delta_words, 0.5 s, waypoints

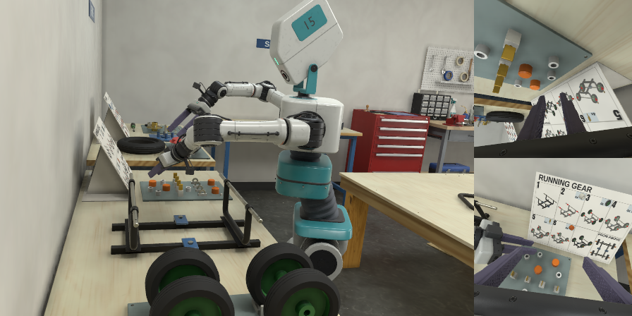R -237 292 1718, -64 71 -30, -43 0 90, 128. L -294 445 1604, -59 61 54, -59 13 -80, 31. Base. Camera 533, 2 22 98, 100 -8 0

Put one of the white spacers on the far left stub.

R right 0 tipaway 0 L left 20 down 36 away 27 tipnear 4 cw 8 tipleft 7 B500500500
